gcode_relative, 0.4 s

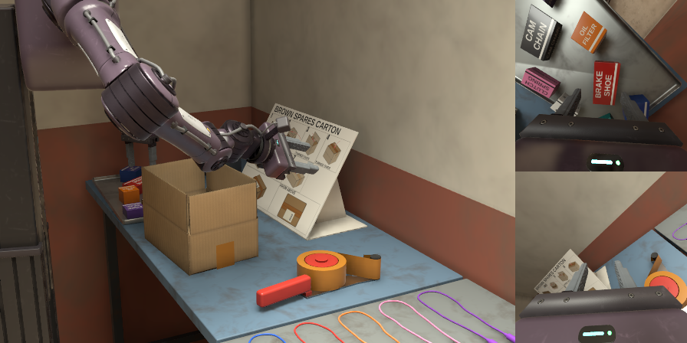R 518 -114 1095, 85 41 -33, 13 -77 -63, 50. L 170 558 906, 2 -2 -100, -75 66 -3, 74. Base. Camera 162 -1506 1511, 17 94 -30, 98 -18 -1

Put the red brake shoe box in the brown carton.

T1 G91 G1 X1.4 Y-0.4 Z1.0 A0.1 B0.0 C-0.9 S49.8
T2 G91 G1 X0.0 Y2.3 Z-0.4 A0.5 B0.5 C0.7 S73.7
